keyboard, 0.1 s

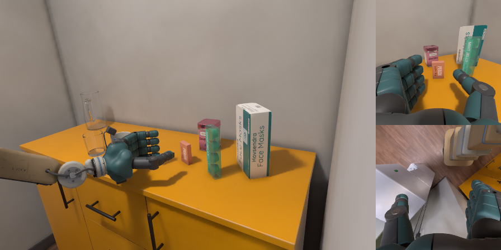R -107 48 -144, 0 100 0, -21 0 98, 156, tips 0 -96 181, 43 93 184, 14 93 184, -14 93 184, -43 93 184. L -123 314 692, 85 4 53, 53 1 -85, 78, tips 0 53 181, 43 -51 183, 14 -51 183, -14 -51 183, -43 -51 183. Camera 396, -3 32 95, 100 8 0

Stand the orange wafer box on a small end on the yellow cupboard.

L> a5 r2 s4
